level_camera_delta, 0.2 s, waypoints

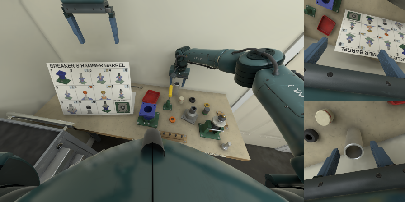R 163 448 526, 5 100 9, -94 1 34, 66. L -182 136 393, 0 100 0, -100 0 0, 110. Base. Head 0 50. Camera 543, 0 77 64, 100 0 0

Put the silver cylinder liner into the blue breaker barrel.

R500500500500500500460 L500500500 E500499
